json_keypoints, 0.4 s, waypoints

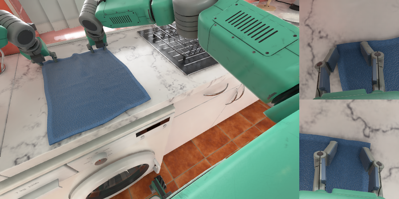R 779 -111 929, 59 0 -81, 0 -100 0, 47. L 780 114 928, 59 0 -81, 0 -100 0, 45. Base. Camera 114 -38 1259, 57 -32 -76, -48 -88 0
{"right": {"points": [708.4, -111.6, 1025.8, 778.9, -77.9, 928.8, 779.1, -144.9, 928.7]}, "left": {"points": [709.3, 114.0, 1025.0, 779.5, 81.3, 927.8, 779.8, 146.3, 927.8]}, "base": [0.0, 0.0, 0.000]}

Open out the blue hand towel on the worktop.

{"right": {"points": [708.8, -112.1, 1025.3, 779.3, -72.0, 928.3, 779.4, -151.9, 928.2]}, "left": {"points": [709.7, 113.5, 1024.3, 780.0, 73.5, 927.1, 780.0, 153.1, 927.0]}, "base": [-0.2, 0.0, 0.000]}
